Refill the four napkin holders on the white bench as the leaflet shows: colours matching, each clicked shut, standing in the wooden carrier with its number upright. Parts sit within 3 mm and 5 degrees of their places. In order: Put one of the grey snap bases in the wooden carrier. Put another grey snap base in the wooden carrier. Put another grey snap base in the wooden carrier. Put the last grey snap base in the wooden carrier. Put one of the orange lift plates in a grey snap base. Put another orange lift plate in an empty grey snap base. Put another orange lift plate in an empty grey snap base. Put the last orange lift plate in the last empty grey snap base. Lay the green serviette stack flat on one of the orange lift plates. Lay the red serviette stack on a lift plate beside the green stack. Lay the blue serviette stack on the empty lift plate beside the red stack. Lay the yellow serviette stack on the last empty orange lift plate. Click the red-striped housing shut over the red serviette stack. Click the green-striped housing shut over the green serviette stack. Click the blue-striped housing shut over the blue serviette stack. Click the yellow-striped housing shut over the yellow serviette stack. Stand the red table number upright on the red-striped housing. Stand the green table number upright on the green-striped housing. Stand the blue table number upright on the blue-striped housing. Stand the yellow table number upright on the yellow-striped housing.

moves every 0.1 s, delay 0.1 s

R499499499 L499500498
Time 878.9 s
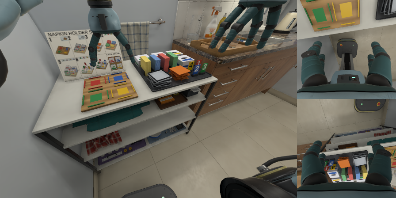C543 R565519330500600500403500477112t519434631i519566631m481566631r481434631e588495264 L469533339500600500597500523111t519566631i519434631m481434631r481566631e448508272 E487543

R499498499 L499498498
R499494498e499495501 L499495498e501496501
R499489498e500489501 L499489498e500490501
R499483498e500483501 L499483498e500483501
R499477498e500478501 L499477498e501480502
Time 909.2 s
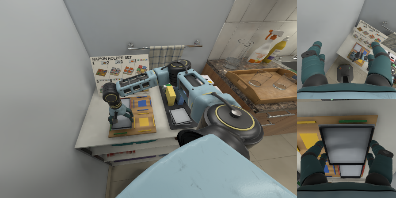C548 R458632325501600500401501490106t519440631i519562631m481562631r481440632e531562340 L429472300463577552578494563111t519566631i519434631m481434631r481566631e447488221 E459549

R493516499
R499509500
R501505500
hold
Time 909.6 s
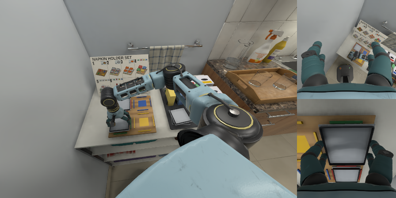C548 R456637325500600499401500489106t519440631i519562631m481562631r481440632e529564339 L429472300463577552578494563111t519566631i519434631m481434631r481566631e447488221 E459549

hold
R500500499
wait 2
R500501499e498497500
R501503500501500500500
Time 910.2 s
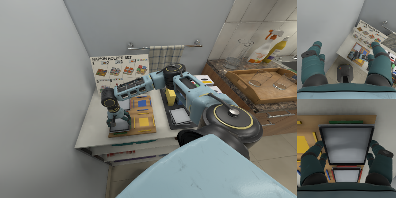C548 R456637325500600500401500489106t519440631i519562631m481562631r481440632e529564339 L429472300463577552578494563111t519566631i519434631m481434631r481566631e447487221 E459549

R501505500
R501505500
R501506499
R500506499
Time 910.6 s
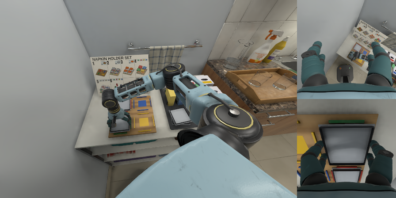C548 R456639326500600500401500489106t519440631i519562631m481562631r481440632e529564339 L429472300463577552578494563111t519566631i519434631m481434631r481566631e447487220 E459549

R500507499
R500506499i500479504m500480504r500517503
R500504499
R501502499
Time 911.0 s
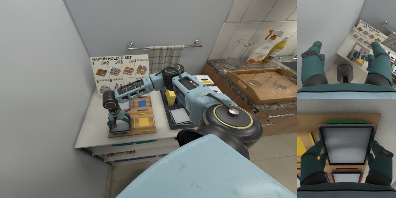C548 R456641325500600500401500489106t519440631i519562631m481562631r481440632e528565339 L429472300463577552578494563111t519566631i519434631m481434631r481566631e447487220 E459549

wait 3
Rt500508502i500488503m500488503r500510502
R500499499t500501501i500498501m500498501r500502501
R500498499t500498500i500502500m500502500r500498500
R500496499t500496500i500504500m500504500r500496500
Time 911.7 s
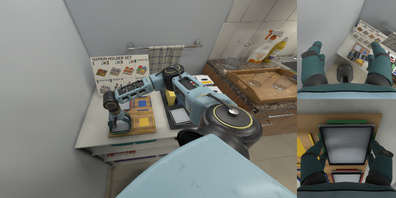C548 R456642326500600500401500489109t519438631i519563631m481563631r481438631e528565339 L429472300463577552578494563111t519566631i519434631m481434631r481566631e447487220 E459549

R503486499t500492498i500507498m500507498r500493498
R508474500t500495499i500504499m500504499r500495499
R524466502500499500500t500494498i500505498m500505498r500494498
R541465505500498500500t500497498r500496498
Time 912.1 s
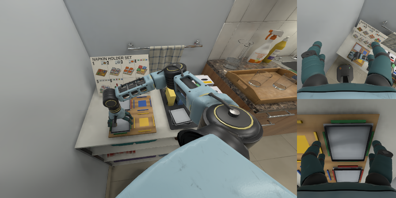C548 R458636326500600501401500489112t519432630i519568630m481568630r481433630e530564339 L429472300463577552578494563111t519566631i519434631m481434631r481566631e447487220 E459549

R555469507
R563474509500498499500i500501499m500501499
R566480509500498499500
R567484509499497499500
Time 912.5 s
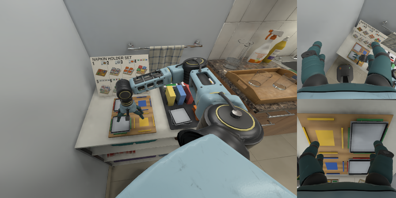C548 R479625329499600501401499486112t519429628i519571629m481571629r481429629e554557340 L429472300463577552578494563111t519566631i519434631m481434631r481566631e446487220 E459549

R568487508
R569489508499498499500
R569491508500498498500
R569493508500498498500
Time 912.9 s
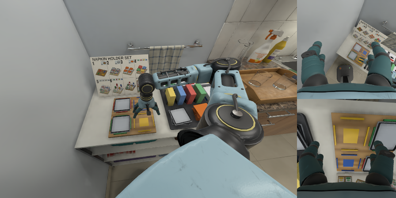C548 R503621332499600500401499484112t519429628i519571628m481571628r481429629e579554330 L429472300464577552578494563111t519566631i519434631m481434631r481566631e446487220 E459549

R569494509500498498500
R569496509500498499500e553493444
R569498509500498499500e546496439 Le501502503
R569501508500498499500
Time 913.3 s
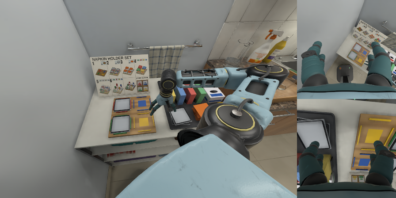C548 R524619335499600500402499481112t519429628i519571628m481571628r481429629e594551316 L429472300464577552578494563111t519566631i519434631m481434631r481566631e446487221 E459549

R569506508500497499500
R566511508
R552519506500498499500e512495465
R534524504e505498483
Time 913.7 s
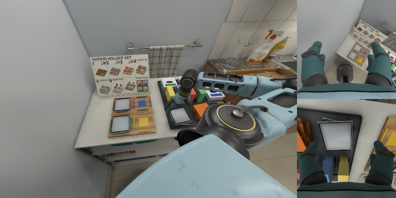C548 R548623339499600500402499478112t519429628i519571628m481571628r481429629e606549292 L429472300463577552578494563111t519566631i519434631m481434631r481566631e446488221 E459549

R517521502500499499500e501500496
R507514500e500501500
Re500500501
hold
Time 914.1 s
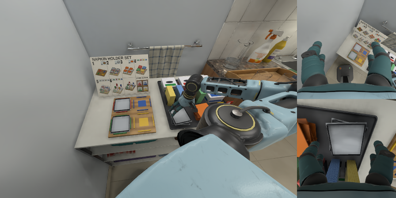C548 R553629339499600500403499477112t519429628i519571628m481571628r481429629e607549291 L429472300463577552578494563111t519566631i519434631m481434631r481566631e446488221 E459549

hold
hold
hold
R500510499
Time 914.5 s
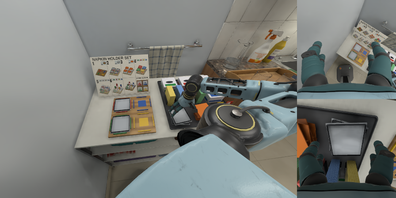C548 R553629339500600500403500477112t519429628i519571628m481571628r481429629e607549291 L429472300463577552578494563111t519566631i519434631m481434631r481566631e446488221 E459549

R500521499500500499500
R500527499
R500525499
R500518499
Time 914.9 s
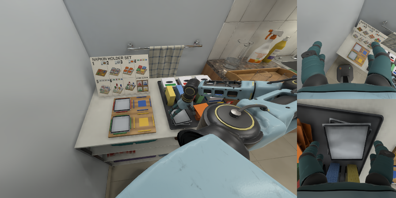C548 R553637339501600499403500477112t519429628i519571628m481571628r481429629e605549295 L429472300463577552578494563111t519566631i519434631m481434631r481566631e446488221 E459549

R500510499
hold
hold
hold
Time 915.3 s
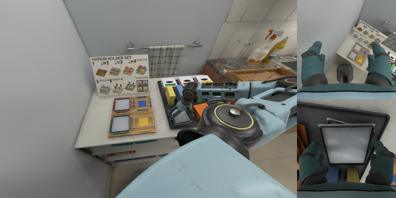C548 R553640340501600500403500477112t519429628i519571628m481571628r481429629e605549297 L429472300463577552578494563111t519566631i519434631m481434631r481566631e446488221 E459549

hold
R500500499t500504503i500494503m500494503r500506503
Rt500510503i500488503m500488503r500512503
Rt500511502m500488502r500512502
Rt500508501i500493501m500493501r500507501
Rt500502501i500497501m500497501r500503501
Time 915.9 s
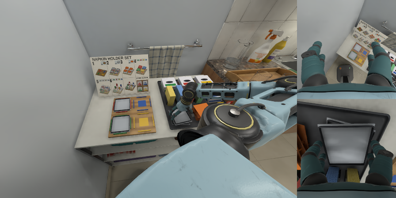C548 R553640340501600500403500477109t519438630i519563631m481563630r481437631e605549297 L429472300463577552578494563111t519566631i519434631m481434631r481566631e446488221 E459549

Rt500505503i500489504m500489504r500510504
R500500499r500510503
R500499499t500506502i500490503m500490503
R500492499i500490502
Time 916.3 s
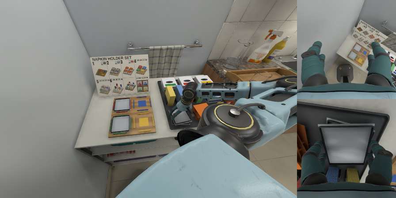C548 R553640340500600500403500477108t519438632i519562632m481562631r481438631e605549297 L429472300463577552578494563111t519566631i519434631m481434631r481566631e446488221 E459549

R500481499t500507502i500488503m500489503r500511503e504502489
R497465500t500508502i500487503m500487503r500513503
R493452501501501500500t500509502i500485503m500485503r500515503
R485445504t500510502i500484503m500484503r500516503
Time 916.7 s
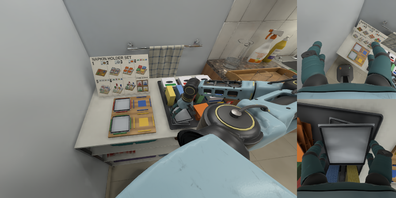C548 R552630340500600500403500478107t519439632i519561632m481562631r481439631e606549292 L429472300463577552578494563111t519566631i519434631m481434631r481566631e446488221 E459549

R476445509500502500500t500511502i500482503m500482503r500518503
R464453514i500481504m500481504r500519504
R455464519499502500500
R446477522500503500500
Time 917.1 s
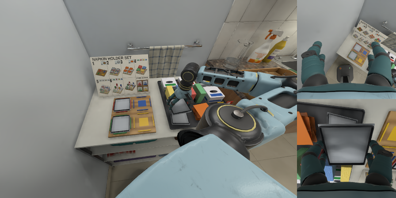C548 R542613345501600500402501480106t519439631i519561632m481561632r481439632e603550301 L429472300463577552578494563111t519566631i519434631m481434631r481566631e446488221 E459549

R442488524500503500500
R441499524500503501500
R441507523
R442514523501502501500
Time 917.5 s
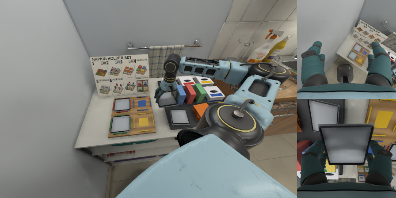C549 R522612354501600499401501483106t519439631i519561632m481561632r481439632e590551320 L429472300463577552578494563111t519566631i519434631m481434631r481566631e446488221 E459549

R443519522501503501500e450506541
R445524522e449506535
R447528522501503501500e449507529
R450533521e449510524
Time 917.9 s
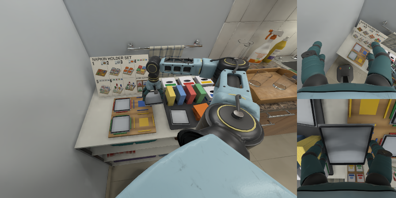C549 R503620362501600499401501486106t519439631i519561632m481561632r481439632e572554334 L429472300463577552578494563111t519566631i519434631m481434631r481566631e446487220 E459549

R455536519502502501500
R465536514502502501500
R477533509
R488525504
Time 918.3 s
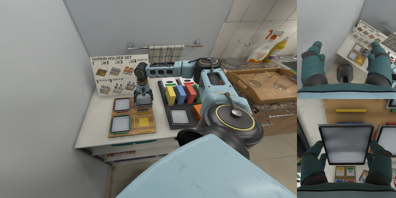C549 R490631367501600499401501489106t519439631i519561632m481561632r481439632e560557338 L429472300463577552578494563111t519566631i519434631m481434631r481566631e447487220 E459549

R496516500
R499508499
R500504499
R500502499
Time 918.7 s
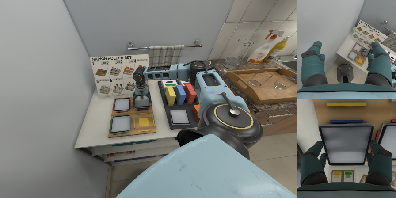C549 R488637368500600500401500489106t519439631i519561632m481561632r481439632e556560339 L429472300463577552578494563111t519566631i519434631m481434631r481566631e446487221 E459549

hold
hold
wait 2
R500501499500501500500
R500504499
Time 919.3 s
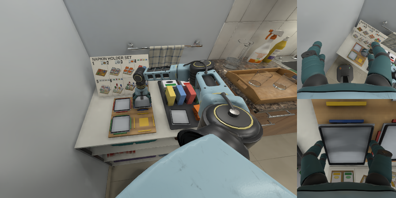C549 R488637368500600500401500489106t519439631i519561632m481561632r481439632e556560339 L429472300463577552578494563111t519566631i519434631m481434631r481566631e446487221 E459549

R500505499
R500506499
R500506498
R500506498
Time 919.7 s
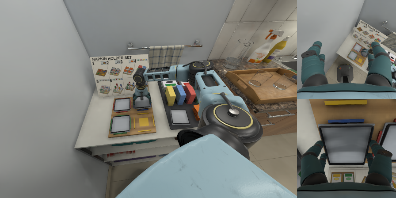C549 R488639368500600500401500490106t519439631i519561632m481561632r481439632e555561339 L429472300463577552578494563111t519566631i519434631m481434631r481566631e447487221 E459549

R500506498
R500504499
hold
hold
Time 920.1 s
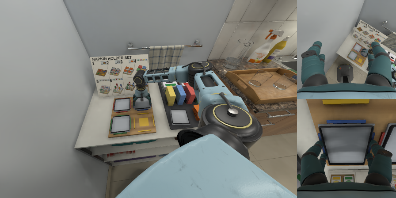C549 R488641368500600500401500490106t519439631i519561632m481561632r481439632e555562339 L429472300463577552578494563111t519566631i519434631m481434631r481566631e446487221 E459549

Ri500483503m500483503r500517503
R500499499t500505501i500493502m500493502r500507502
R500498499t500499500i500501500m500501500r500499500
R501496498t500497500i500503500m500503500r500497500
R502486497t500495500i500504499m500504499r500496499
R506475493t500498500i500501500m500501500r500499500
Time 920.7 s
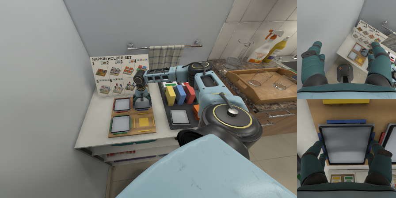C549 R489640368500600500401500490112t519436631i519564631m481564631r481436631e556561339 L429472300463577552578494563111t519566631i519434631m481434631r481566631e447487221 E459549

R519469484500502499500t500494497i500506497m500506497r500494497
R534469474r500494497
R546473467500503500500
R553478464500503500500t500498499i500503499m500503499
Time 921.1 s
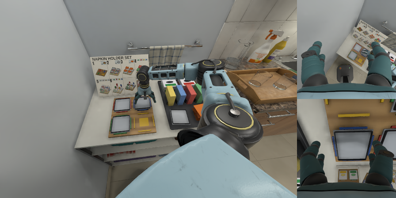C549 R498630361500600501400500492112t519430629i519569629m481569629r481431629e569557335 L429472300464577552578494563111t519566631i519434631m481434631r481566631e447487221 E459549

R556483465499503500500
R558486467499503499500r500499500
R560489469499503499500
R562492472499503499500
